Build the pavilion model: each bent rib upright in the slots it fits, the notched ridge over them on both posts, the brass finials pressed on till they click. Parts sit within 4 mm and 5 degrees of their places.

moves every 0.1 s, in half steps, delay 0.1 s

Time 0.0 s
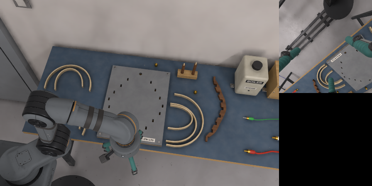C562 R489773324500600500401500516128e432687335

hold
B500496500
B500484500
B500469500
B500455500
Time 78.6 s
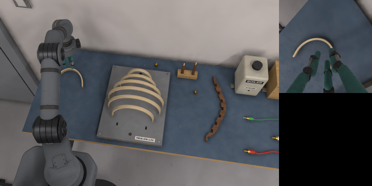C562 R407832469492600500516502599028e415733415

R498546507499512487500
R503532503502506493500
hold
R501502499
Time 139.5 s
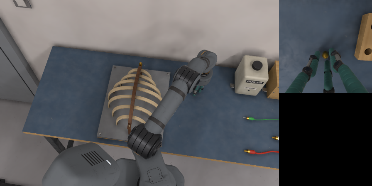C562 R579846433500600500441500581029e547744392

R500500500500500500471
R500500500
hold
hold
hold
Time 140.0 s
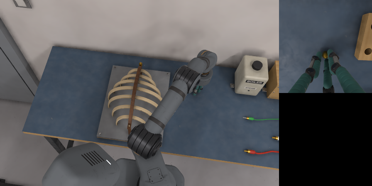C562 R579846433500600500441500581018e547744392

hold
hold
hold
R500478500
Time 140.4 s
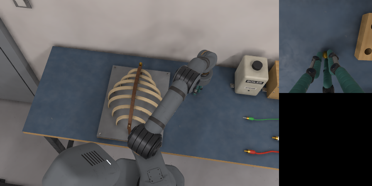C562 R579846433500600500441500581017e547744392

R496456496
R478438477497502500500
R456434457494502497500
R438440443
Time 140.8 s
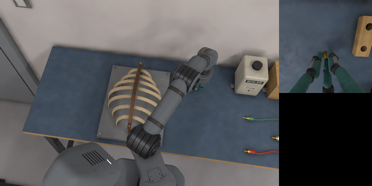C562 R577838431501600500442501581017e544737390

R425452436494500497500
R422460433493500498500e430448456
R421464435492498500500
R418466434493498498500
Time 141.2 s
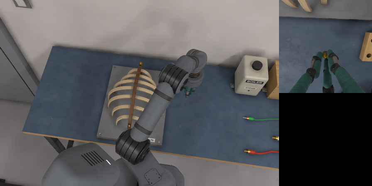C562 R562827418503600498442504581017e529723380

R417468436494498500500
R415466437494496500500
R415466440496494501500
R414468441496494501500
